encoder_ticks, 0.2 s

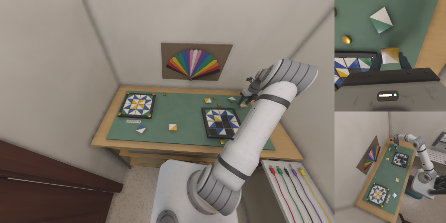R joints 27 46 77 0 56 -42, 633 -295 73, 0 0 -100, 25 -97 0, 47. Torso joints 467. Base. Camera -1 162 672, 61 10 -78, 16 -99 0
2358,2570,2930,2048,2690,1573,47,467,0,0,2048

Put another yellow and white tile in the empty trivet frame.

2350,2494,3076,2048,2620,1598,37,467,0,0,2048
